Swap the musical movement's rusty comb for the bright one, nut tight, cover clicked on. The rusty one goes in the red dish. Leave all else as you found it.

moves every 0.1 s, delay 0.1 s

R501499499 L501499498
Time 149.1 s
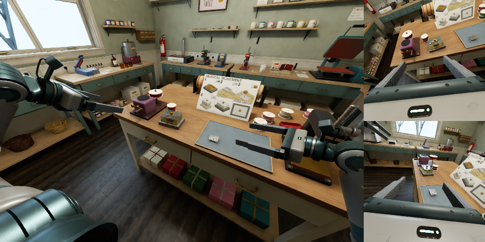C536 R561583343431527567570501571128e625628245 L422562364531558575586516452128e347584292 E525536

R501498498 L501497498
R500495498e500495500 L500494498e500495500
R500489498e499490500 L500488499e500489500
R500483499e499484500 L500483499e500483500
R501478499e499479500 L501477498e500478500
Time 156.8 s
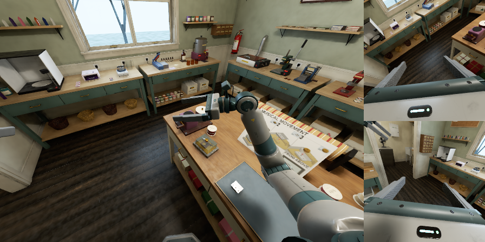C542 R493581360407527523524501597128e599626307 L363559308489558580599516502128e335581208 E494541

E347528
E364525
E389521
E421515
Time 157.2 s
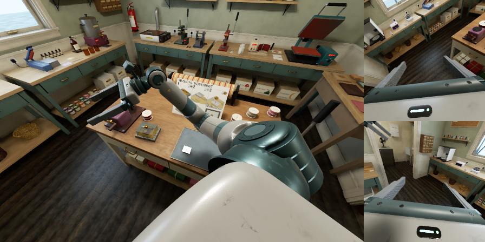C549 R407578326415527456454501589128e521623356 L344557201438558553572516567128e389579107 E453549

E454508
hold
hold
hold
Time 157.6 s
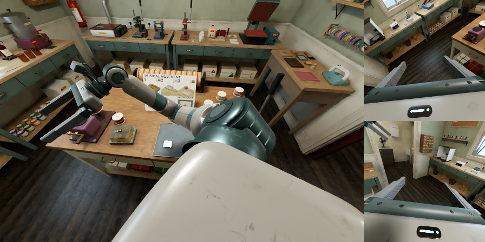C551 R389577305426527439436501577128e494623359 L353556169429558539557516581128e418578088 E441551

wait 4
R501500499500500499500
R500502498499500498500
R498505495499500496500e496496502
R495509493498501493500e495493504
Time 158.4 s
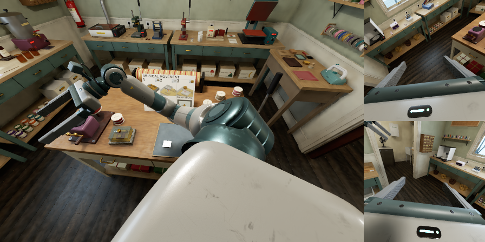C551 R389578304427528438436502577128e493622359 L354556169429558538556516581128e418578087 E441551

R493512490498501491500e492490506
R491517488498502488500e490488506
R490521486497503486500e488486507
R489525485497504483500e487483508
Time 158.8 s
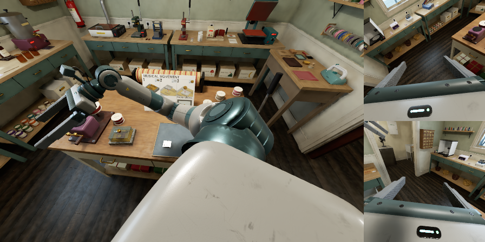C551 R386582301429534438437510577128e491620360 L354556169429558538556516581128e418578087 E441551

R489530485498505481500e486481509
R489534486498506480500e484479509
R489539488499508479500e484477510
R490544491500511478500e485475511
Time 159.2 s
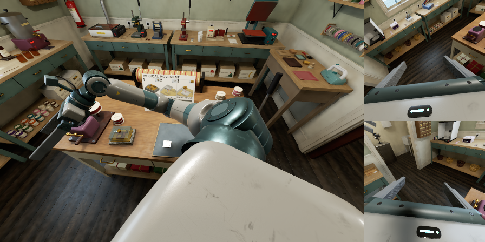C551 R381592296434546441446525580128e486614363 L354556169429558538556516581128e418578087 E441551

R491547495501513477500e484472511
R493551501502515476500e485471511
R495553507503517476500e485470511
R498555514504520477500e486469511
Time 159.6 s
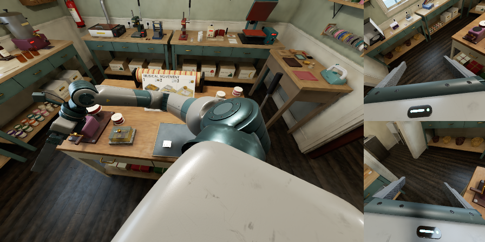C551 R378605293440561448463536585128e481605367 L354556169429558538556516581128e418578087 E441551

R500555521505522479500e487467511
R502555529507524480500e488468510
R504553537508525482500e489468509
R507550545509526484500e491467509
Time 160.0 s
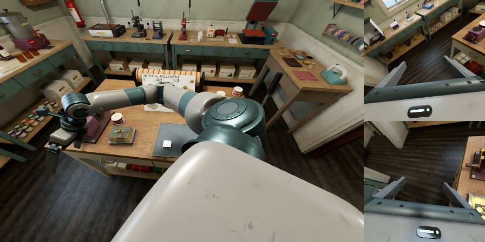C551 R376627299450580467498537593128e477594370 L354556169429558538556516581128e418578087 E441551

R509546551510527487500e492466509
R511542556510527489500e494467509
R513538560511527491500e495469508
R514532563511526493500e496470507
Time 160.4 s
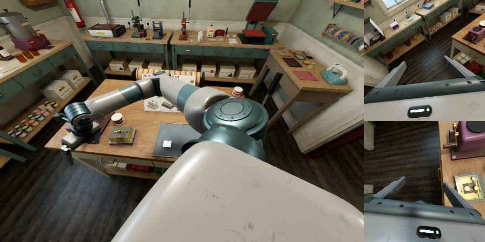C551 R378644315457590491533525591128e475584374 L354556169429558538556516581128e419578087 E441551

R515526564511525495500e496470506
R515521564511524497500e497473505
R516516562511522498500e497475504
R516512558511520499500e499478504
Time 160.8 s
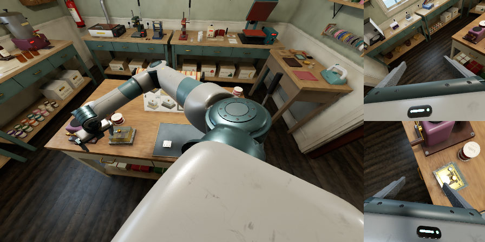C551 R383654337465592514560511579128e474573376 L354556169429558538556516581128e419578087 E441551

R515508554510518500500e499481503
R514505548508516501500e499484502
R513502541507513501500e500486502
R511501534506511501500e499489501
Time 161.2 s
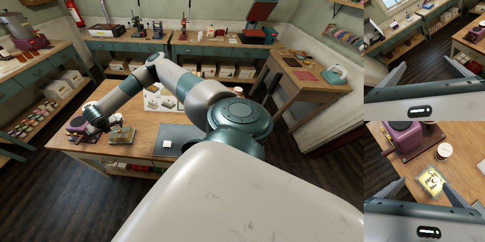C551 R387658356470590532576503565128e475567378 L354556169429558538556516581128e419578087 E441551

R509500525505508501500e499490501
R507500517503505501500e498493500
R504499509e499496500
R503499504501501500500e498499499
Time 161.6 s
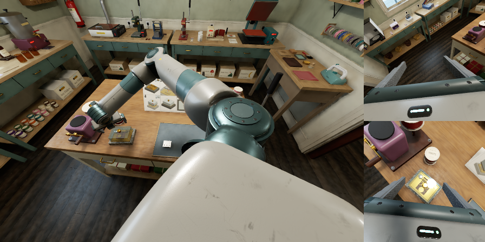C551 R390658365473587540583500556128e475563378 L354556169429558538556516581128e418578087 E441551

Re499502499
hold
hold
hold
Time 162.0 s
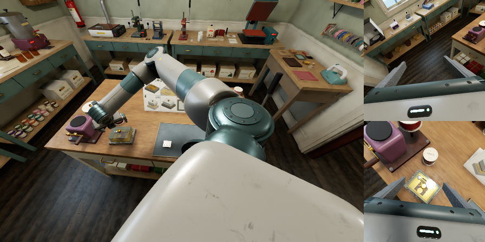C551 R391658366473587541583500555128e475563378 L354556169429558538556516581128e419578087 E441551

hold
hold
R502499500
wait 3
R502507500500500500460
R502515499500500500460
R503523499500500500460
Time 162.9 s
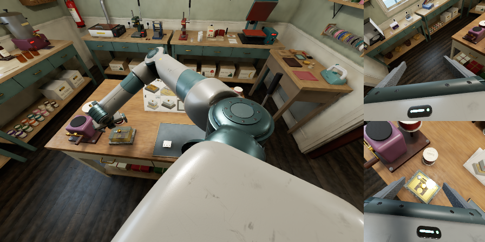C551 R391659366473587541583500555126e475563378 L354556169429558538556516581128e419578087 E441551

R503525499500500500460
R503524500500500501460e495515495
R502522499500500501485
R501517500
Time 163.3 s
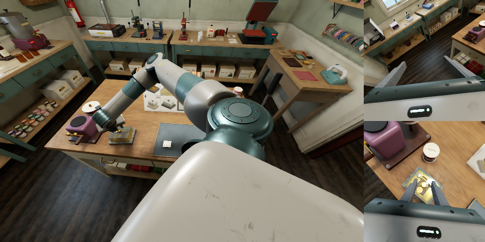C551 R391667366473587541583499555046e474569377 L354556169429559538556516581128e419578087 E441551

R501513500
R502507500
hold
hold
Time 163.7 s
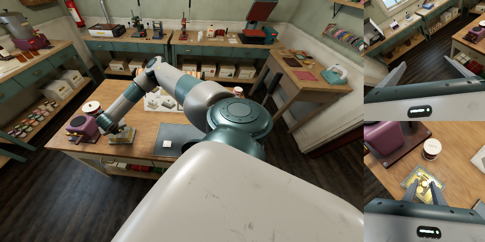C551 R391672366473587541583500555042e473571376 L354556169429558538556516581128e419578087 E441551

hold
R501499501500500500469
hold
hold
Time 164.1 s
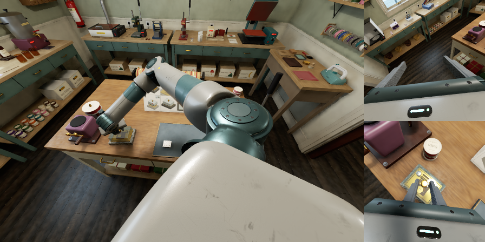C551 R391672366473587541583500555036e473572376 L354556169429558538556516581128e419578087 E441551

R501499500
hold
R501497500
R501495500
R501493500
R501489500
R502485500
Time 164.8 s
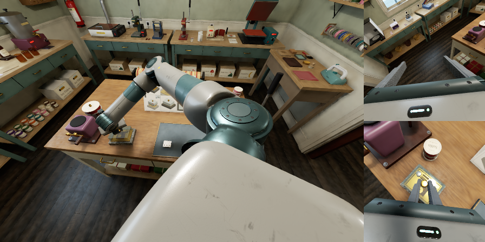C551 R391671366473587541583500555023e474571376 L354556169429559538556516581128e419578087 E441551

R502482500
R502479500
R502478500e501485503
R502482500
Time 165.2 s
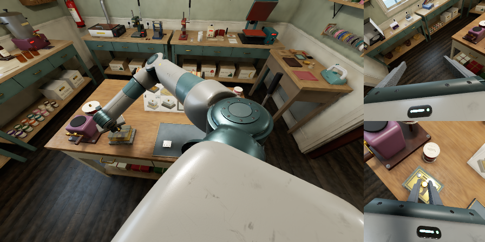C551 R391665366473587541583500555024e474568377 L354556169429558538556516581128e419578087 E441551

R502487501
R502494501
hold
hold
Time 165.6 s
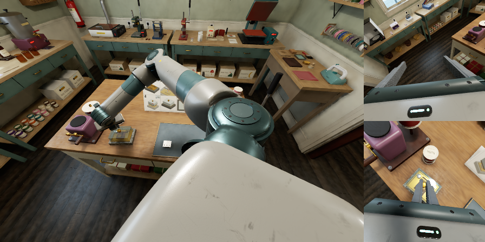C551 R391661366473587541583500555011e475565378 L354556169429558538556516581128e419578087 E441551

hold
R501499500500500500530
hold
hold
hold
